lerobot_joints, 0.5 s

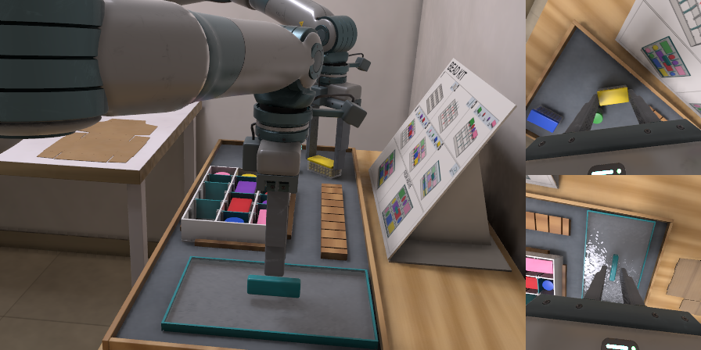R joints 98 33 -100 105 -85 83 -113, 589 -140 863, 0 0 -100, 6 -100 0, 32. L joints 107 51 -119 95 -81 73 -90, 630 371 832, 0 0 -100, 77 -64 0, 69. Torso joints 603. Camera 658 -803 1228, -13 93 -35, 99 15 4
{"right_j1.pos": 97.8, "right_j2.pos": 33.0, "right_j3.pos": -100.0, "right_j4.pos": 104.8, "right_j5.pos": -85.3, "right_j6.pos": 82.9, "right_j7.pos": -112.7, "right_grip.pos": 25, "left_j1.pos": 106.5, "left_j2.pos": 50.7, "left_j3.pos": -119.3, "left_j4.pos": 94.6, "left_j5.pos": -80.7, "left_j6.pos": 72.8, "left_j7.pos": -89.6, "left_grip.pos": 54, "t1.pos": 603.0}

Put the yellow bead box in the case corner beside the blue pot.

{"right_j1.pos": 97.9, "right_j2.pos": 33.0, "right_j3.pos": -99.9, "right_j4.pos": 104.8, "right_j5.pos": -85.3, "right_j6.pos": 82.9, "right_j7.pos": -112.6, "right_grip.pos": 25, "left_j1.pos": 110.6, "left_j2.pos": 50.8, "left_j3.pos": -117.9, "left_j4.pos": 96.9, "left_j5.pos": -78.6, "left_j6.pos": 76.9, "left_j7.pos": -89.0, "left_grip.pos": 46, "t1.pos": 602.2}
